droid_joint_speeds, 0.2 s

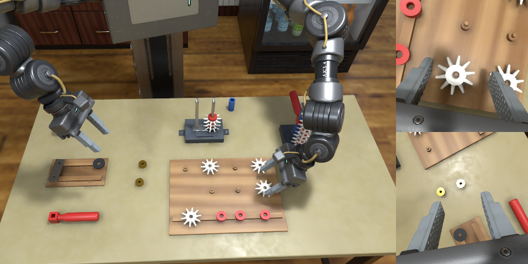R joints 110 60 -105 125 -56 6 -83, 486 -263 999, 25 43 -87, 87 -50 0, 47. L joints 91 18 -126 56 -41 45 -141, 638 169 827, -13 -48 -87, -97 26 1, 70. Torso joints 706. Base. Camera 1020 -176 1672, -57 19 -80, 29 96 2

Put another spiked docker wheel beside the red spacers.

[0.00, 0.00, 0.00, -0.01, 0.00, 0.00, -0.01, 0.57, -0.08, -0.08, -0.05, -0.20, 0.05, 0.08, -0.02, 0.37, 0.000, 0.000, 0.000, 0.00]
